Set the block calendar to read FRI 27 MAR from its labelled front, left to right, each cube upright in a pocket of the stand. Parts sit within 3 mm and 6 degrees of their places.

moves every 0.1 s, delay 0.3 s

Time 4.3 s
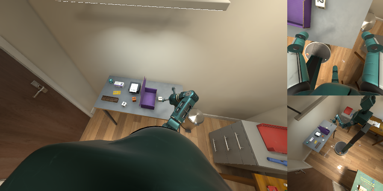C557 R562678347507599515590500456148t500416653i573542653m427542653e533633280 E521557

hold
R503497498500502501500t500506500i495497500m505497500
R509491495500506503500t500512500i490494500m510494500
R518488489499511507500t500511500i490494500m510494500
R526488482499516511500t500509500i491495500m509495500
R535488476498522514500t500506500i491495500m509495500
R542486470498527517500t500505500i491495500m509495500
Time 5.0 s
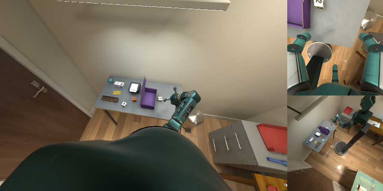C557 R566675345504599514586504449130t500427653i563537653m437537653e536633280 E521557

R545483467497530518500t500505500i491495500m509495500
R546480465497531517500t500507500i491495500m509495500
R546479465496531516500t500508500i491495500m509495500
R545479465496531516500t500508500i490494500m510494500
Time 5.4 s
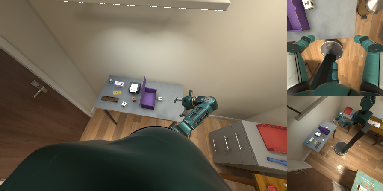C557 R582669333486598513559519421109t500434653i553531653m447531653e547629275 E521557

R541481468496528514500t500508500i490494500m510494500
R535485472496524511500t500508500i490494500m510494500
R525489478497518508500t500508500i490495500m509495500
R517492484499513505500t500509500i495497500m505497500
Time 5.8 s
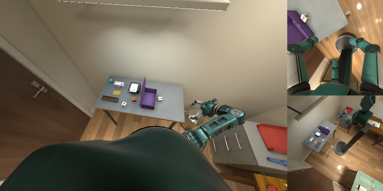C557 R600660319470594518514523404085t500444653i542524653m458524653e560623268 E521557

R510495489500508503500t500512500i496498500m504498500
R506497494500504502500t500501499i497499499m503499499
R502498498500502501500t500507498i488493496m512493496
R501499499t500504500i499500500m501500500
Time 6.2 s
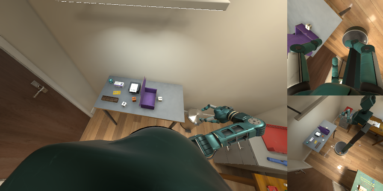C557 R608656311465591523491522403066t500455653i534520653m466520653e564620263 E521557

hold
Rt500501500i502501501m498501501
Rt500502500i503501500m498501500
B502500504
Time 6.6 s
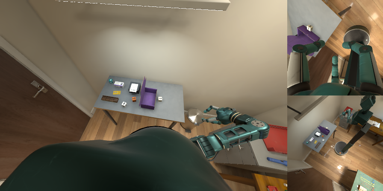C557 R609656311465590524489521403056t500461652i530517652m470517652e565620263 E521557

Rm498501500 B507500515
B514500530
R499501504 B521501546
B527501558
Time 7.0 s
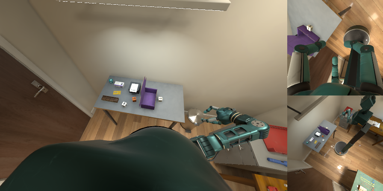C556 R609656311465590524489522403057t500463652i532519652m468518652e565620264 E521557

B531502566
B534502572
R499500501 B536502576
B535502574
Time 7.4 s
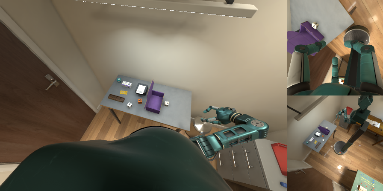C557 R609656311465590524489522403058t500463652i532519652m468519652e564620263 E521557

B533502570
B529502563
B525502552
R499499498 B519501539
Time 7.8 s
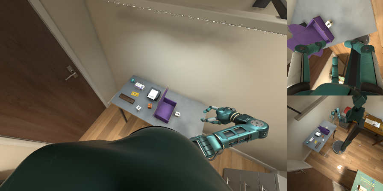C557 R609656311465591524489521403058t500463652i532519652m468519652e565620263 E521557

B512501523
R500499496500500500500
hold
hold
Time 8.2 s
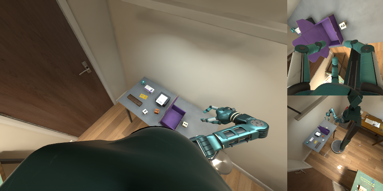C557 R609656311465591523490521403058t500463652i532519652m468519652e565620262 E521557

R500499498
hold
hold
hold
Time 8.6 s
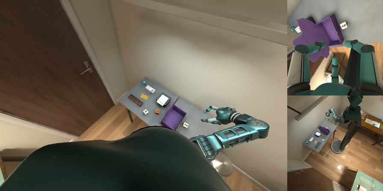C556 R609656311465591524490521403058t500463652i532519652m468519652e565620264 E521557

hold
hold
hold
R500503500e500503500
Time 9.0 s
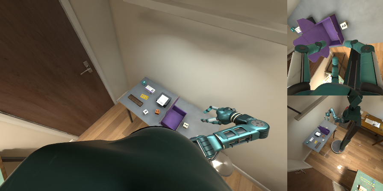C557 R609656311465591523490521403058t500463652i532519652m468519652e565620262 E521557

R500508501e500508500
R500514501e500514500
R500518500e500519500
R500523500e500522500
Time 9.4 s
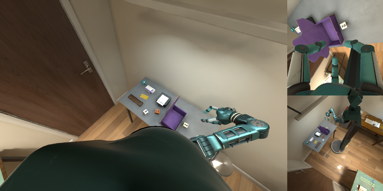C557 R609656311465591523490521403058t500463652i532519652m468519652e565620263 E521557

R500527500e499523500
R500526500e499522500
R500523500e500521500
R500521500e500521500
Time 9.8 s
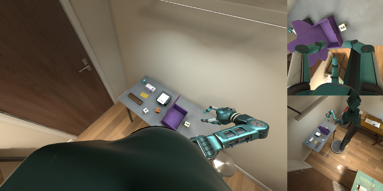C557 R609657311465591523489521403058t500463652i532519652m468519652e565620263 E521557

R499521500e500522500
R499521500e500522500
R500521500e500521500
R500521500e500521500
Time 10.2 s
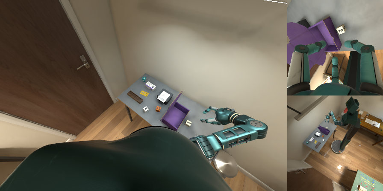C557 R609658311465591523490521403058t500463652i532519652m468519652e565620263 E521557

R500520500e500521500
R500521500e500521500
R500521500e500521500
R500521500e500521500
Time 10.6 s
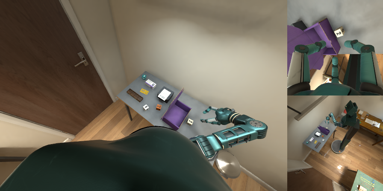C557 R609658311465591523490521403058t500463652i532519652m468519652e565620263 E521557

R500521500e500521500
R500520500e500521500
R500520500e500521500
R500520500e500521500
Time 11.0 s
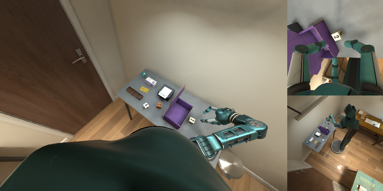C557 R609658311465591523490521403058t500463652i532519652m468519652e565620263 E521557

R500521500e500521500
R500521500e500521500
R500518500e500521500
R500512500e501518500
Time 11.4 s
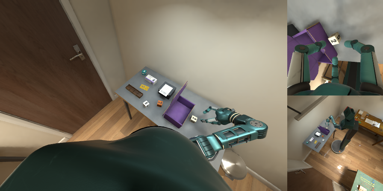C557 R609657311465591523490521403058t500463652i532519652m468519652e565620263 E521557

R500506500e501511500
hold
hold
hold
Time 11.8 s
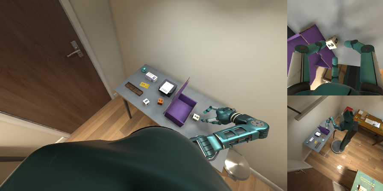C557 R609655311465591523490521403058t500463652i532519652m468519652e565619263 E521557

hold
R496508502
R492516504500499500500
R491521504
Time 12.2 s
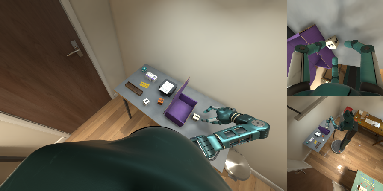C557 R609655311465591523490521403058t500463652i532519652m468519652e565619263 E521557

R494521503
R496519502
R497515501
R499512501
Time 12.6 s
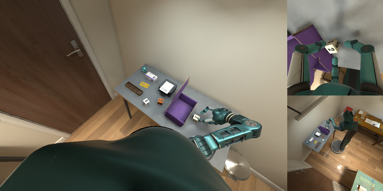C557 R606663312465591523490521403058t500463652i532519652m468519652e562622263 E521557

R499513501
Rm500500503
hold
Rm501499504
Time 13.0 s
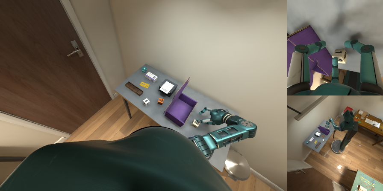C556 R607665313464590523490521403059t500463652i532519652m467519650e563622264 E521557

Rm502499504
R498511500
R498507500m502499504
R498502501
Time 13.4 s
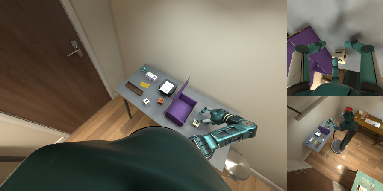C556 R607665313463590523490521403059t500463652i532519652m467519651e564621264 E521557

R498494501
R497487500
R496487492m500500499
R496492483501502499500m500500498
